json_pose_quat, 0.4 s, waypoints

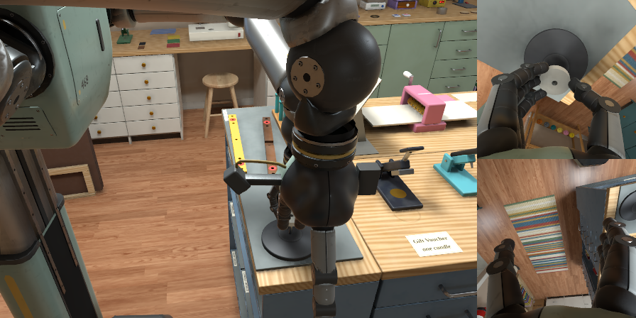R 483 -382 1204, 0 -1 -100, 0 100 -1, 126, tips 0 -75 145, 23 74 147, 0 74 147, -23 74 147. L 526 -18 956, 0 3 -100, 60 -80 -3, 40, tips 0 27 144, 23 -20 145, 0 -31 147, -23 -21 145. Base. Camera 401 -687 1544, 0 84 -54, 100 -1 -2
{"right": {"position": [0.483, -0.382, 1.204], "rotation": [0.002, -0.001, 1.000, -0.005], "gripper": 0.126, "thumb": [0.000, -0.075, 0.145], "index": [0.023, 0.074, 0.147], "middle": [0.000, 0.074, 0.147], "ring": [-0.023, 0.074, 0.147]}, "left": {"position": [0.526, -0.018, 0.956], "rotation": [0.015, -0.949, -0.316, -0.003], "gripper": 0.040, "thumb": [0.000, 0.027, 0.144], "index": [0.023, -0.020, 0.145], "middle": [0.000, -0.031, 0.147], "ring": [-0.023, -0.021, 0.145]}, "base": [0.000, 0.000, 0.000]}

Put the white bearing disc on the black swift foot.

{"left": {"position": [0.526, -0.018, 0.945], "rotation": [0.016, -0.949, -0.316, -0.002], "gripper": 0.025, "thumb": [0.000, 0.006, 0.137], "index": [0.023, -0.013, 0.142], "middle": [0.000, -0.007, 0.140], "ring": [-0.023, -0.011, 0.142]}}
